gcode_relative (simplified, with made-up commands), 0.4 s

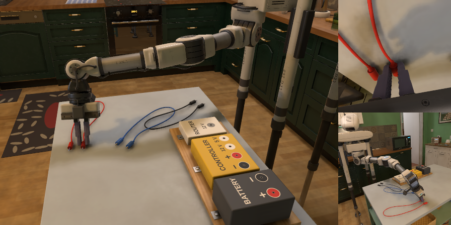R 922 264 17, 6 40 -92, -99 17 1, 13. Base. Camera 865 1062 544, -24 -84 -49, -96 27 0

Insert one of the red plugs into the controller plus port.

G91 G1 X-0.2 Y0.1 Z22.0 A-1.0 B-0.7 C0.8 S0.0
